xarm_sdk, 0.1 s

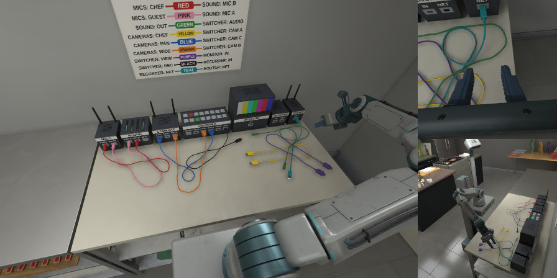R 509 -507 153, 52 -3 -85, -2 -100 2, 37. Base. Camera 1 134 737, 66 -13 -74, -20 -98 0
arm.set_servo_cartesian([508.8, -507.5, 152.8, 178.7, -31.5, -0.3])
arm.set_gripper_position(284)
base.move(0.0, 0.0, 0.0)

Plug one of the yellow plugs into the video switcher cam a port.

arm.set_servo_cartesian([512.7, -494.4, 144.8, 178.4, -30.4, 3.4])
